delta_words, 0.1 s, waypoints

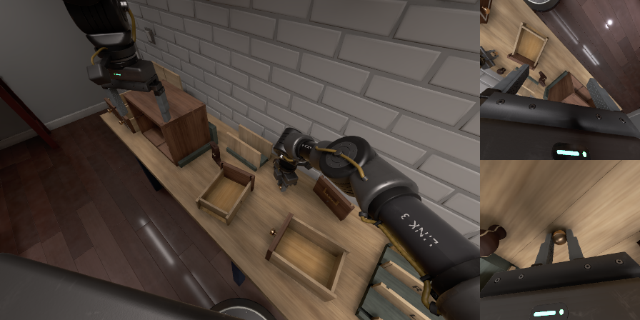R 181 691 473, 0 100 0, 30 0 -95, 24. L -238 274 405, 0 100 0, -98 0 21, 110. Base. Camera 1573, 0 74 67, 100 0 0

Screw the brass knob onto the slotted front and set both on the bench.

R up 32 tipaway 0 close 24 L right 0 B500500500
